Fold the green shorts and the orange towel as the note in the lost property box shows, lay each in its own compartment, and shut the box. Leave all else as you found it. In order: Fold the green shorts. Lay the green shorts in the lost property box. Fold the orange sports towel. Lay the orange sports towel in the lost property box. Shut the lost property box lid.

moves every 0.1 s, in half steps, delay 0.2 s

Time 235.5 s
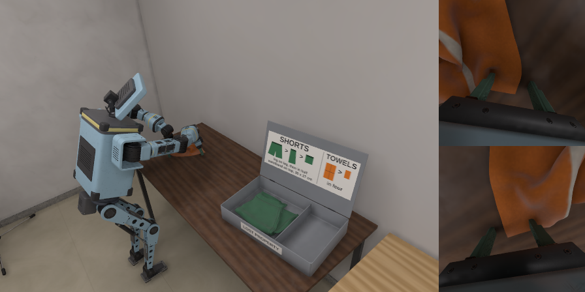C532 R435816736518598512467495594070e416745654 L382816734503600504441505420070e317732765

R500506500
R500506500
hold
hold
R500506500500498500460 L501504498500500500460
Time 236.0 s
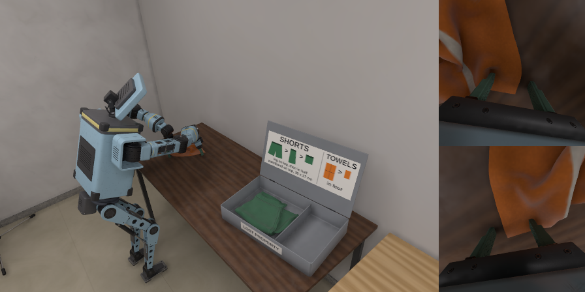C532 R435816736518598512467495594070e415745654 L382816734503600504441505420070e317732765

R500506500500500500460 L501504498500500500460
R499504502502500501460 L502504501501500498460
R500504500500500500490 L500504500500500500460
R503504499500500500490 L498504499500500500490
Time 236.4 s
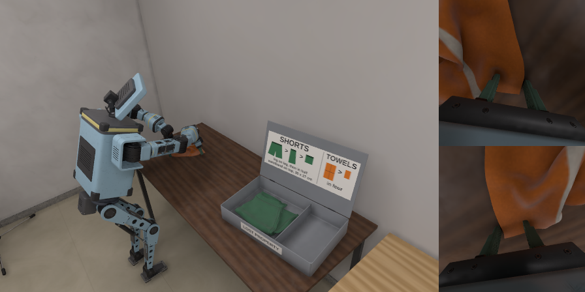C532 R435816736518598512466494594032e415746654 L383816734503600505441506420036e317732765

R501506498499500502490 L499504497497500501490
R501504498497500501490 L498504499497500501490
R501506498498500499490 L499504502500500500490
R500506500500500500490 L498504499500500500492
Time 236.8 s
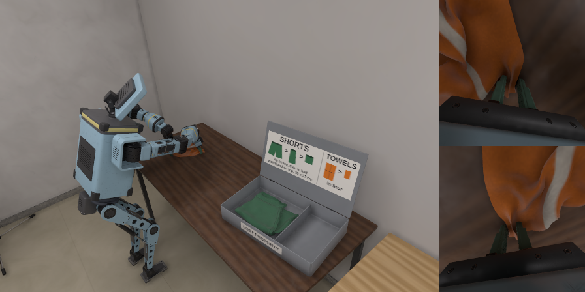C532 R435816736517598512466494594024e415746654 L383816734503600504441505419016e317732765

R500504500500500500490 L500504500499500502491
R501506498498500499494 L500504500499500502492
R501506498498500499493 L498504499500500500492
L498506499500500500493
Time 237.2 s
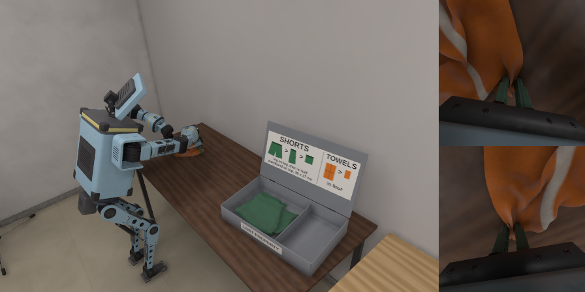C532 R435816736518598513466494594008e415746654 L382816734503600505441506419015e317732765

L498506499499500502493
hold
hold
hold
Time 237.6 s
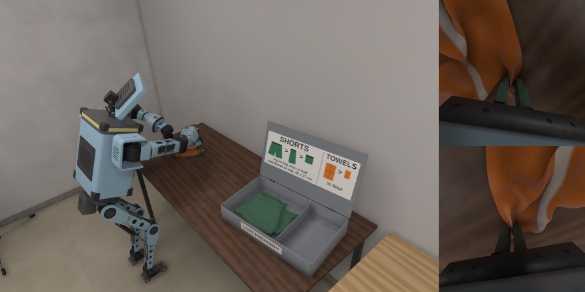C532 R435816736518598512466494594008e415746654 L382816734503600505441506419015e317732765

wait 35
R502490492499506502500e513488494 L498488499
R505470485499512504500 L496470499
R505446477499518504500 L499448497501500498500
R503436472500524506500 L497436497e493462508
R503430472500526506500 L496432499e493456508
